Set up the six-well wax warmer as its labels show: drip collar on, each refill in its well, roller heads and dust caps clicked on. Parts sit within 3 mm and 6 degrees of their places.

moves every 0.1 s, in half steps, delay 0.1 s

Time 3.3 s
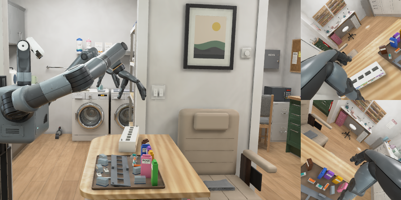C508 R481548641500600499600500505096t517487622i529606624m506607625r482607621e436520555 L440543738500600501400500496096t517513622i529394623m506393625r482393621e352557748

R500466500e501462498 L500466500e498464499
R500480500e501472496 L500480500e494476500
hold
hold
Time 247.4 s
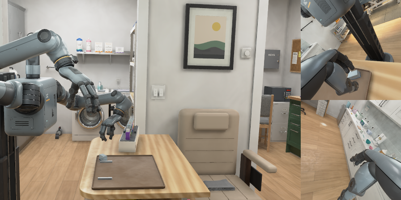C508 R448543511500600500586500449096t517487622i529606623m506607625r482607621e344525507 L445617680496600497569505573034t516479623i526428625m506428625r487460567e393575740

L488554444500530500500e541516478
L493544474500514500500
L496526490
hold
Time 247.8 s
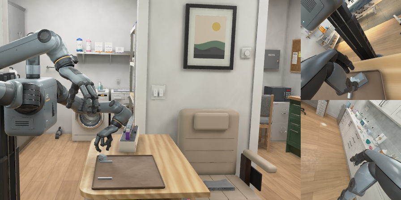C508 R448543510499600500586501449096t517487622i529606623m506607625r482607621e344525507 L442627669495600498581505558034t516479623i526428625m506428625r487460567e399579737

L499500502498500499500
hold
hold
hold
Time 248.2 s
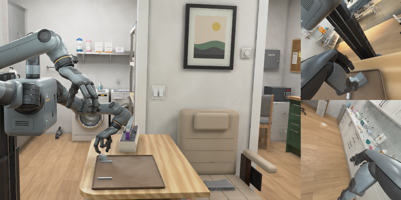C508 R448543511500600500586501449096t517487622i529606623m506607625r482607621e344525507 L442627669496600497581505558034t516479623i526428625m506428625r487460567e399579737

L500500500e496522490
Le487546478
Le483556472
Le485554468
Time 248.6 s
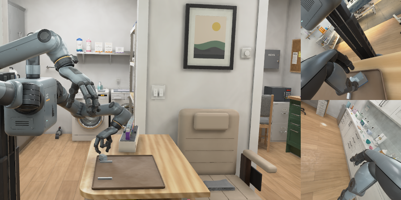C508 R448543511500600500586501449096t517487622i529606623m506607625r482607621e344525507 L442627669496600497581505558034t516479623i526428625m506428625r487460567e396587733

hold
Le497514490
hold
hold
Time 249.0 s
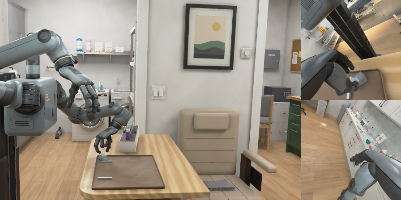C508 R448543511499600500586501449096t517487622i529606623m506607625r482607621e344525507 L442627669496600497581505558034t516479623i526428625m506428625r487460567e395592730

hold
L499516497e502490507
L499530497501502498500e503480514
L502534501e505476515
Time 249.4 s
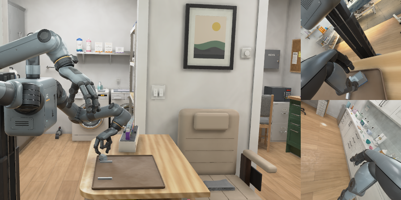C508 R448543511500600500586501449096t517487622i529606623m506607625r482607621e344525507 L442631669496600497582505558034t516479623i526428625m506428625r487460567e395590731

L501530503e506478513
L499518502e503488510
hold
hold
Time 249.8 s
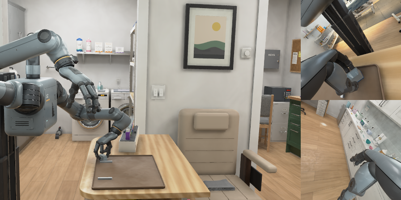C508 R448543511499600500586501449096t517487622i529606623m506607625r482607621e344525507 L442635669496600497582504557034t516479623i526428625m506428625r487460567e396587733

hold
L500500500t500498501i500503500m500503500e501492503
L502502501t500496501i499506500m500505500e504486506
Lt500496500m500505500e505484509
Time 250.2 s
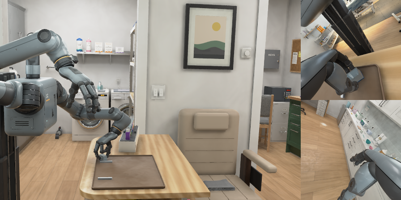C508 R448543511500600500586501449096t517487622i529606623m506607625r482607621e344524507 L442635669497600498582504557030t517477624i526431625m506430625r487460567e397585734

L500498500t500494500i499506500m500505500
Lt500495500i499506500m500505500
L500500500t500495500i499506500m500505500
Lt500499500i500502500m500501500
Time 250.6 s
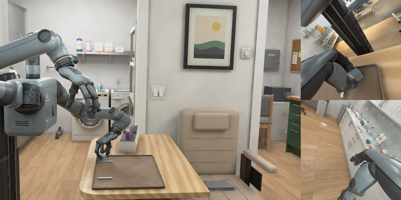C508 R448543511500600500586501449096t517487622i529606623m506607625r482607621e344525507 L442635669496600497582504557021t516473624i525436625m506435625r487460567e397584734

L500496500500498500500t501489497i500506498m500504498r500500499
L502480505500494500500t502479493i499510496m500508496r500500497
L504462510500488500500t503472490i499514495m500512495
L510454519500474500500m500512495r500500497
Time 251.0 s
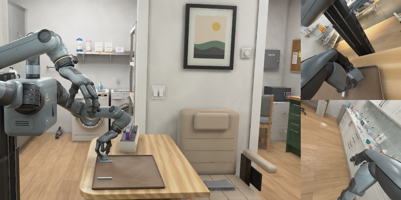C508 R448543511499600500586501449096t517487622i529606623m506607625r482607621e344525507 L443630670497600497579504561018t516471623i525437625m506436624r487460564e396582736

L516454530500460500500i499515495m500513495r500500497
L520456536500452500500t504474491r500500497e464462531
L521462539500448500500r500500497
L523466539501446498500e453474522
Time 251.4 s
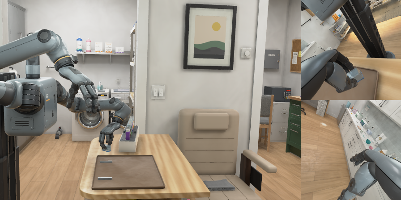C508 R448543511500600500586501449096t517487622i529606623m506607625r482607621e344525507 L447621678498600497553504585018t516471624i525437625m506436625r487460561e389575742

L523468539501446498500r500499497e450484517
L523470539500446500500
L522470541500446500500
L522470541500448500500r500499498
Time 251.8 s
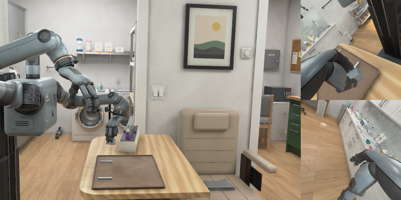C508 R448543511500600500586501449096t517487622i529606623m506607625r482607621e344525507 L452614687499600496514504599018t516471624i525437625m506436625r487459558e379570745

L521470539500448500500
L521470539501446498500
L523470539501446498500
L523470539500448500500
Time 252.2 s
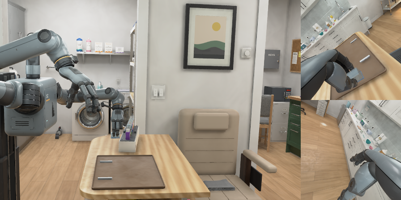C508 R448543511500600500586501449096t517487622i529606623m506607625r482607621e344525507 L457607696501600496473504596018t516471624i525437625m506436625r487458556e369565747

L523470539500448500500
L523472539501446498500
L523472539501446498500
L521470539500446500500
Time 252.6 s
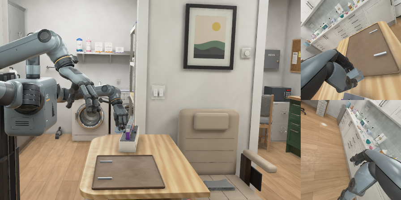C508 R448543511499600500586501449096t517487622i529606623m506607625r482607621e344525507 L463601705503600497437504577018t516471624i525437625m506436625r487458556e363562747

L521470539502446501500
L523470539502446501500
L523470539500446500500
L523474539500446500500
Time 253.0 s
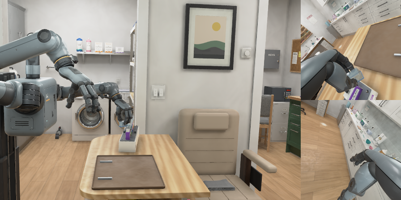C508 R448543511500600500586501449096t517487622i529606623m506607625r482607621e344525507 L468594713504600498411504546018t516471624i525437625m506436625r487458556e360559748

L523480539500448500500
L522492537503450499500
L519506533503456499500
L513522522500470500500
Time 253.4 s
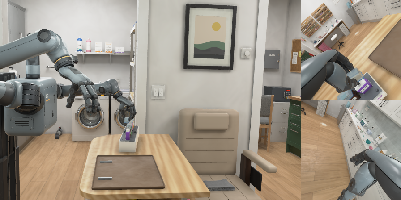C508 R448543511500600500586501449096t517487622i529606623m506607625r482607621e344525507 L472592722504600500401504510018t516471624i525437625m506436625r487458556e360556748

L507532514500482500500
L502522505
L500508500
hold
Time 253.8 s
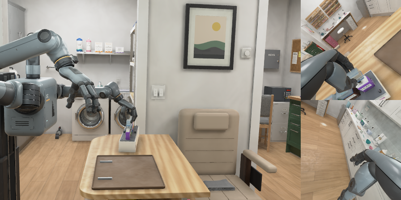C508 R448543511500600500586501449096t517487622i529606623m506607625r482607621e344525507 L473597723504600501400504502018t516471624i525437625m506436625r487458556e361557748

hold
L498512499499500497500t505469488i499517494m500514494r500499500
L496526500t506463483i498520492m500518491
L496534500499500497500t506462482i498521492e493508497
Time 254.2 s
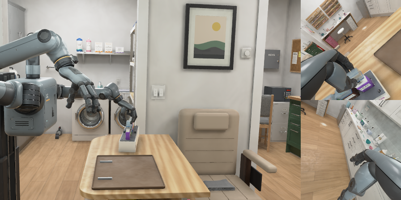C508 R448543511500600500586501449096t517487622i529606623m506607625r482607621e344525507 L473599723505600500400505502018t516471623i525437625m506436624r486457556e359558748

L498536499e492504499
L500536500
L500536500
L500532500
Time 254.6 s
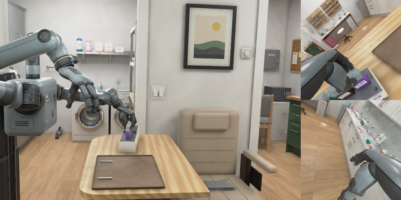C508 R447543511500600500586501449096t517487622i529606623m506607625r482607621e344525507 L473606723506600500400506503017t516470623i525437625m506436624r486457556e359559747

L497542501
L499542504
L499538504
L499520504
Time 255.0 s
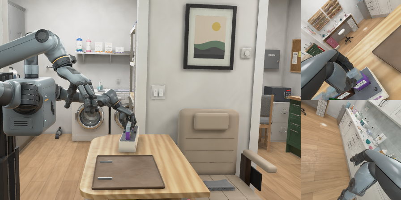C508 R447543510500600500586500449096t517487622i529606623m506607625r482607621e344525507 L473606723508600501400508503017t516470623i525437625m506436624r486457556e359560747

L499504502
L501500503
hold
hold
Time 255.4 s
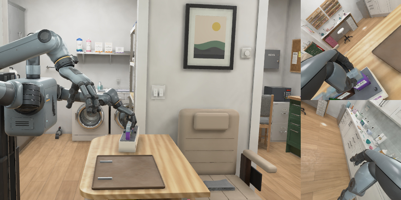C508 R448543511499600500586501449096t517487622i529606623m506607625r482607621e344525507 L473606723506600500400506502017t516470623i525437625m506436624r486457556e359560747

hold
hold
Lt503478493i499512496m500511496
L500504500t500498500i500501500m500501500
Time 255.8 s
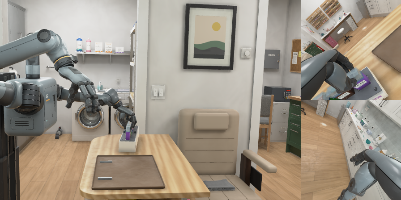C508 R448543511500600500586501449096t517487622i529606623m506607625r482607621e344525507 L473606723506600500400506502018t516471623i525437625m506436624r486457556e359559747

Lt500501500i500499500m500499500
L500498500t500501500i500498500m500498500
L500482500t500501500i500498500m500498500
L500460500t500502500i500498500m500498500
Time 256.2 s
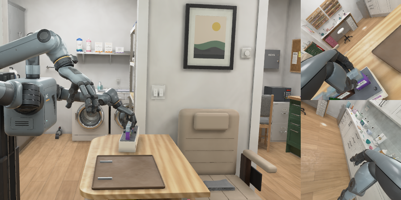C508 R448543511500600500586501449096t517487622i529606623m506607625r482607621e344525507 L473604723506600500400506502023t516474623i525434625m506434625r486457556e359559747

L492434499t501507500i501492500m500493500r500501503
L482418497t501511500i501488500m500488500r500502506
L462420498t501515500i501484500m500484500r500503507
L449432499t500512500i501488500m500487500r500501506
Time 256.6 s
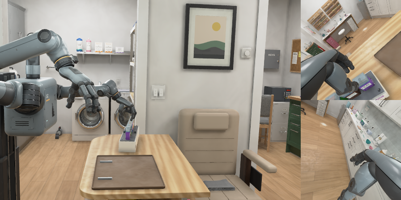C508 R448543511499600500586501449096t517487622i529606623m506607625r482607621e344525507 L468588723506600500400506502045t517484624i526422625m506422625r487459562e356559747

L450452502t500508500m500493500r500500504
L461472502i500497499r500500503
L480488501
hold
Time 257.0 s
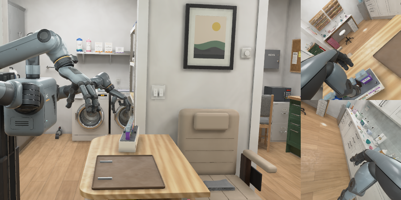C508 R447543511500600500586501449096t517487622i529606623m506607625r482607621e344525507 L460581723506600500400506502059t517491624i527415625m506415625r487460566e350563745

hold
L500500500
hold
hold
